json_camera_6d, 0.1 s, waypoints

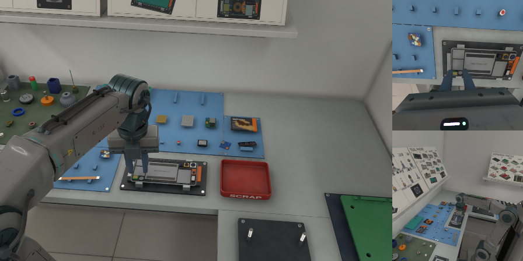R -143 91 814, -3 74 68, 100 -3 7, 24. Base. Camera 666, 3 -74 -67
{"arm": {"position": [-0.143, 0.091, 0.814], "rotation": [-0.072, -0.676, 0.734, 0.997, -0.027, 0.072], "gripper": 0.024}, "base": [0.000, 0.000, 0.000]}

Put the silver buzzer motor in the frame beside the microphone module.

{"arm": {"position": [-0.103, 0.049, 0.846], "rotation": [-0.577, -0.564, 0.591, 0.817, -0.371, 0.443], "gripper": 0.024}, "base": [0.001, 0.000, 0.001]}
